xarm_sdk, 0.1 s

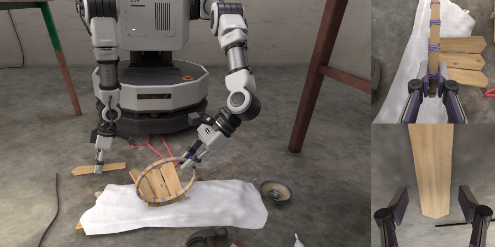R 461 -212 22, 2 -28 -96, 100 9 -1, 70. L 700 67 172, -2 -64 -76, -95 -22 21, 10. Camera 1264 -29 567, -89 15 -44, 15 99 3
right.set_servo_cartesian([461.3, -212.0, 21.9, -179.7, 16.3, 95.5])
right.set_gripper_position(619)
left.set_servo_cartesian([700.2, 66.8, 172.0, 165.0, -37.6, -67.7])
left.set_gripper_position(85)

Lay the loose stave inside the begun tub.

right.set_servo_cartesian([462.0, -211.7, 20.2, -179.6, 16.3, 95.5])
left.set_servo_cartesian([700.0, 67.2, 172.0, 164.9, -37.6, -67.6])
left.set_gripper_position(61)
